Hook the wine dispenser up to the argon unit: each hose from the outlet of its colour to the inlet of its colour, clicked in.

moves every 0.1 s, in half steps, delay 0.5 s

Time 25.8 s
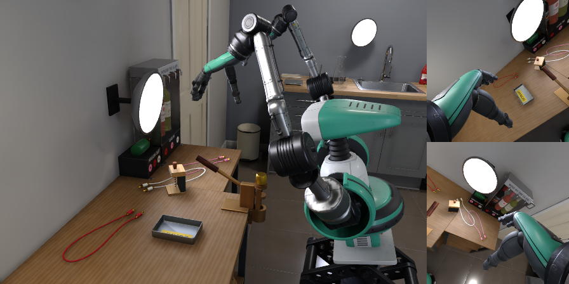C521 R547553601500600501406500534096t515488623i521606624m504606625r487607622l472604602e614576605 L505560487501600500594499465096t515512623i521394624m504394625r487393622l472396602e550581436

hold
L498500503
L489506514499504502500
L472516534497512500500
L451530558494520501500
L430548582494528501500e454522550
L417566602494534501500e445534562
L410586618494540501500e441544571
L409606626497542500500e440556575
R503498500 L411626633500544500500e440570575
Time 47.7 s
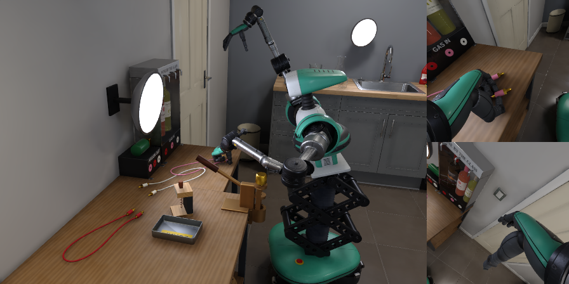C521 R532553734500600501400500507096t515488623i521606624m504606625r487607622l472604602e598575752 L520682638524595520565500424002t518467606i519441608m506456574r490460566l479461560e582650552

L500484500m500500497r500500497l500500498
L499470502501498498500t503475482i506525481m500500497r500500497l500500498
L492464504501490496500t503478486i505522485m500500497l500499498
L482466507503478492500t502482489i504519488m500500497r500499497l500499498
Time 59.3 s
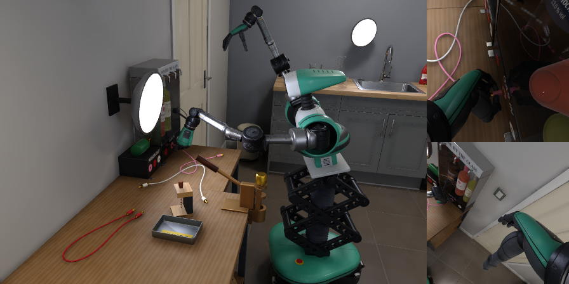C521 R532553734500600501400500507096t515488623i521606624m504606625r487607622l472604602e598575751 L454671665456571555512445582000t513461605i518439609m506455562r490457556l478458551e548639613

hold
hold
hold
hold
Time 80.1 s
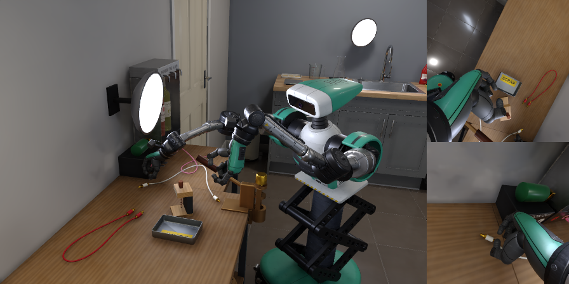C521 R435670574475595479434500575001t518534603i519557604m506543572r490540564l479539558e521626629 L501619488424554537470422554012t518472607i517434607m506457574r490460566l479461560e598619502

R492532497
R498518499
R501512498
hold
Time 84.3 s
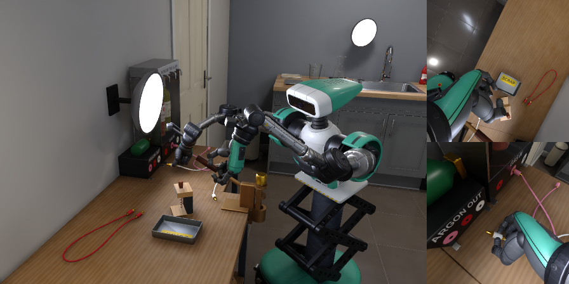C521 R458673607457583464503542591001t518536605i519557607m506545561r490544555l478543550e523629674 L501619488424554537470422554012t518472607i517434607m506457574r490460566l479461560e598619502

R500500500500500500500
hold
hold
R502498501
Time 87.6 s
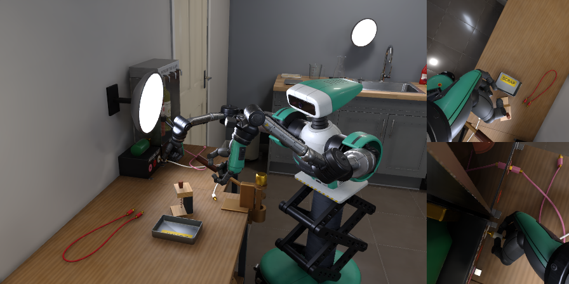C521 R446672616445574460521558579001t518536605i519557607m506546562r489544556l478542551e523630676 L501619488424554537470422554012t518472607i517434607m506457574r490460566l479461560e599619502

R482492507500510503500
R477492507498510499500
R478494506498510496500
R474494508498510496500
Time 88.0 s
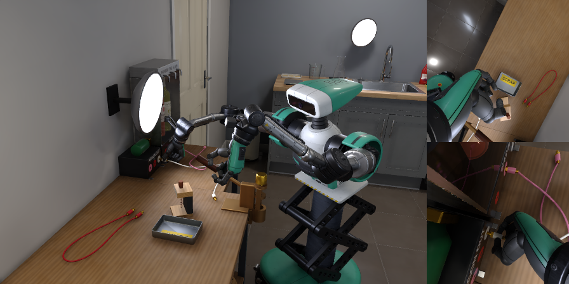C521 R445671616437570466521558579001t517536606i518557607m506546562r489544556l478542551e523630676 L501619488424554537470422554012t518472607i517434607m506457574r490460566l479461560e599619502

R470496507500508497500
R468496509498508499500
Rt508524483
hold
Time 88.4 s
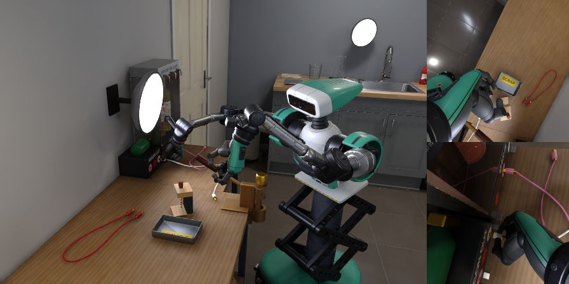C521 R444671617436570470526558577001t516536605i518558608m506546562r489544556l478542551e522630673 L501618488424554537470422554012t518472607i517434607m506457574r490460566l479461560e599619502

R482496507t508525482i507471478
hold
hold
R490498507500496503500
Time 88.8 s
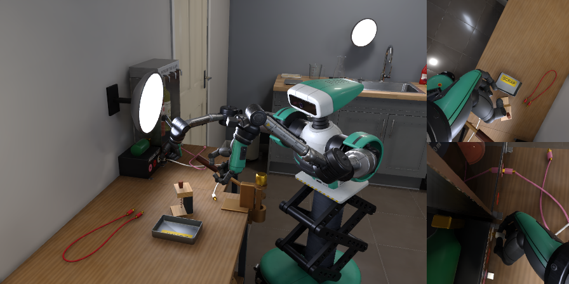C521 R441670617436572473532557576000t514538604i518560607m506546562r489544556l478542551e521630669 L501618488424554537470422554012t518472607i517434607m506457574r490460566l479461560e599619502

R497500508501492506500
R501502508502490507500
R505502506501490506500
R504502505500492503500
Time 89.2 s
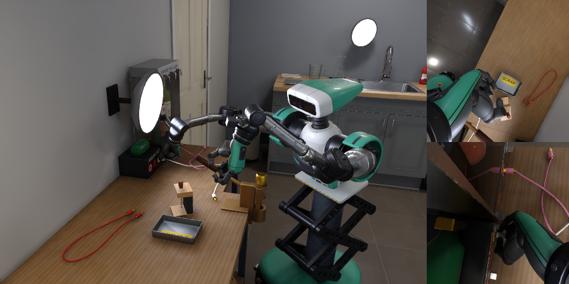C521 R441670617436571473532557575000t513539604i518561608m506546562r489544556l478542551e521630669 L501618488424554537470422554012t518472607i517434607m506457574r490460566l479461560e598619502

hold
hold
R502498501500500500500
hold
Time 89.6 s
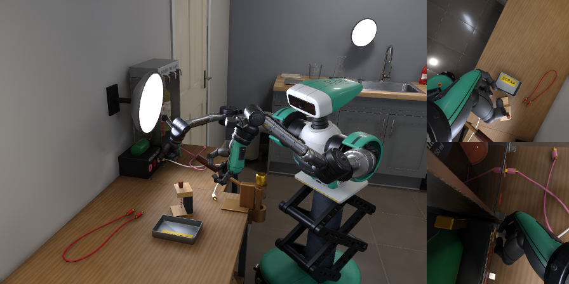C521 R441670617434569470526558578000t514538604i518560608m506546562r489544556l478542551e522630673 L501619488424554537470422554012t518472607i517434607m506457574r490460566l479461560e598619502

hold
hold
R502498501
hold
hold
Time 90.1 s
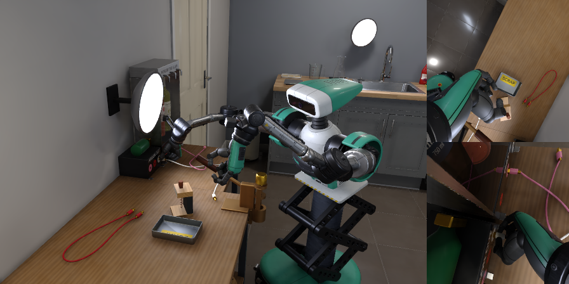C521 R441670617434569469523558578000t515538605i518560608m506546562r489544556l478542551e522630673 L501619488424554537470422554012t518472607i517434607m506457574r490460566l479461560e598619502

hold
Rt507524482i507472479
Rt503513492i503484492
Rt499500500i500499500
Rt500499500i500501500
Rt500499500i499502500
Rt501499499i500502499
Rt501497500i500503499
Rt501492500i499506499m500499505r500500503l500499501
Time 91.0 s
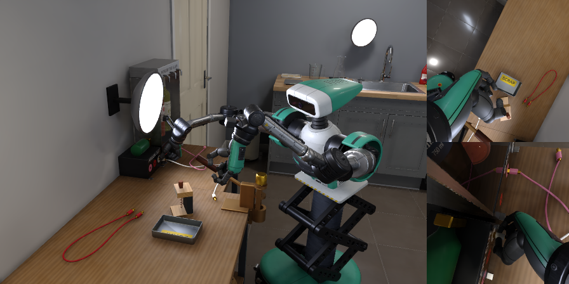C521 R442670617434569469523558578001t514537605i518560608m506546562r489544556l478542551e522630674 L501619488424554537470422554012t518472607i517434607m506457574r490460566l479461560e598619502

Rt502493502m500498507r500498505l501497503
Rt502496501i500501500m500498507r500497507l501498506
Rm500498505r500499504l501499504
R504494505m500499505r500500502
R509488512m500500504r500500502l500500502
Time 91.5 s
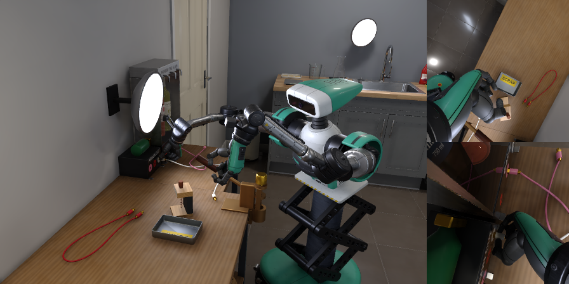C521 R441670617434569468523558578008t515532605i518565607m506545564r489543556l478542551e522630674 L501619488424554537470422554012t518472607i517434607m506457574r490460566l479461560e598619502

R519478512503494500500m500501504
R529468505506486499500m500501501r500500502 L503498502
R537470488508472499500l500500502 L505498504
R540480468513458500500r500499501 L506500505
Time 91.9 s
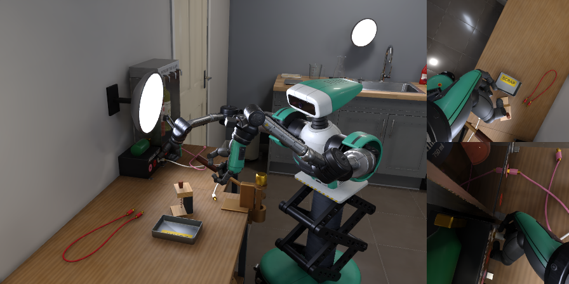C521 R442670617434569468523558578011t517528606i518566607m506542572r490541563l478540556e523630674 L501619488424554537470422554012t518472607i517434607m506457574r490460566l479461560e598619502

R541488453517448501500l501500501 L505500504
R540490448517444501500r500499501 L505500504
R541492446517444501500 L508500503
R540490445518444499500 L506500505
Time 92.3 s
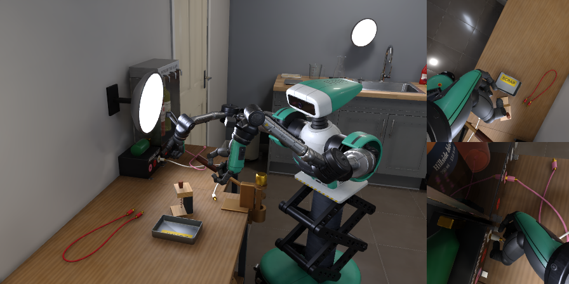C521 R447665618438570464515555582012t517528606i518566607m506543574r490541565l478540558e524629678 L501619488424554536470422554012t518472607i517434607m506457574r490460566l479461560e599619502

R541490443518444499500 L506498505
R541490443518444499500 L506500505
R541492443517442501500 L506500505
R539490442517442501500e497486490 L506500505
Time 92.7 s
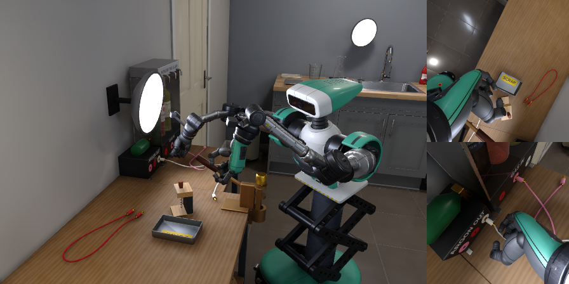C521 R456663607453575452482545588012t517528606i518566607m506543574r490540566l479540559e525628679 L502619489424554536470422554012t518472607i517434607m506457574r490460566l479461560e600620501

R538490444516444499500 L506500502
R540490445516448499500 L506500502
R534494453513456500500 L505500504
R523494467510468500500
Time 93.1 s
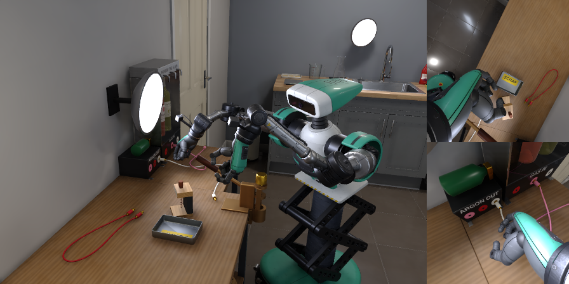C521 R465662596474582448448533579012t517528606i518566607m506543574r490540566l479540559e524627677 L503619490424554536470422555012t518472607i517434607m506457574r490460566l479461560e600621500

R513496483506482499500
R505498494503492500500 L502498501
hold
hold
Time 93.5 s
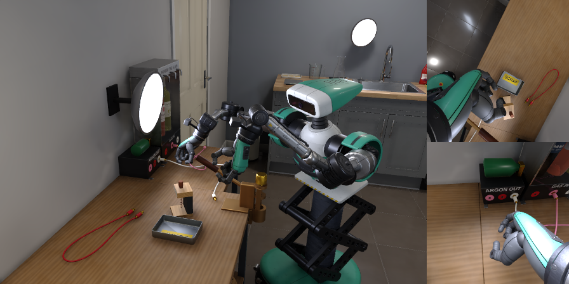C521 R474660585492587452423525558012t517528606i518566607m506543574r490540566l479540559e523625674 L504619490424554536470422554012t518472607i517434607m506457574r490460566l479461560e601622499

hold
R502490501 L502490501
R503474502499500502500e503496500 L503472502499500502500e492490514
R503454502e506488499 L505452504e487476527
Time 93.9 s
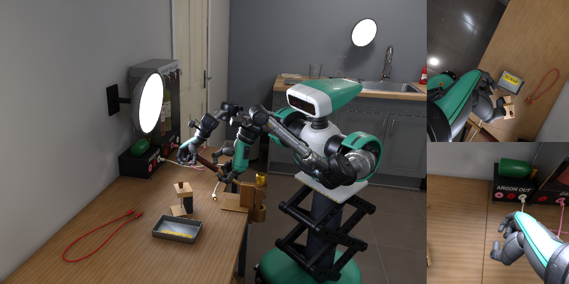C521 R475660582497589454418524552012t517528606i518566607m506543574r490540566l479540559e523625672 L504619491424554537470422554012t518472607i517434607m506457574r490460566l479461560e601622499

R503440502e508478496 L506438505e485460536
R503450502e508474493 L505450504e490458533
R502464501e508472496 L500464500e497462528
R498468499e510470497 L497468498e499460524
R498464499e509468494 L498466499e499458524
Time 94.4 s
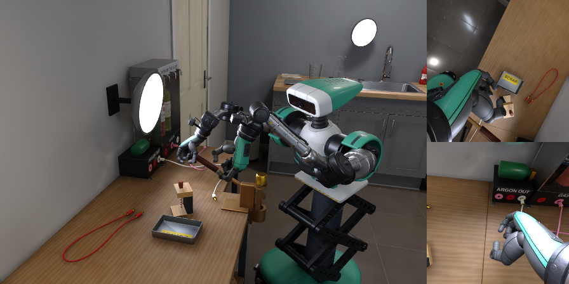C521 R475655583496588453418524552012t517528606i518566607m506543574r490540566l479540559e523624672 L505614491424554536471422555012t518472607i517434607m506457574r490460566l479461560e600619501

R501464498e509468494 L500464500e498456526
R500464500e509470494 L498466499e495454529
R500474500e509472494 L497474498e497460528
R498492499501500498500e506484495 L494494498501500498500e496478522
